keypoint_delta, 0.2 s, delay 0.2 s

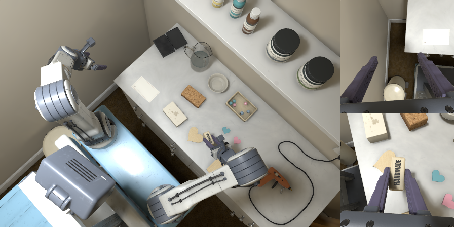R 161 1322 182, -32 79 52, 92 13 37, 27. L -321 1137 484, 17 92 35, 80 8 -60, 80. Camera 1414, -1 97 22, 100 1 0

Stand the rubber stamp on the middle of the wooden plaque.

R518516388564492550552483521 L500500500500500500500500500
